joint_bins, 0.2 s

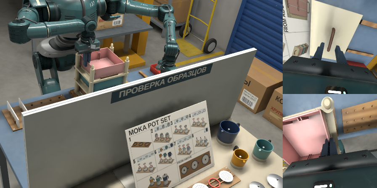R joints 101 33 -90 121 -79 90 -92, 347 -80 211, 0 0 -100, 0 -100 0, 3. L joints 93 50 -106 85 93 -76 -55, 517 302 94, 1 0 -100, -100 -1 -1, 36. Torso joints 357. Base. Camera 1571 -776 1067, -61 54 -58, 58 80 14

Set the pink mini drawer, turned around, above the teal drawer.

128 128 128 128 128 128 128 38 128 128 128 128 128 128 128 84 128 128 128 128
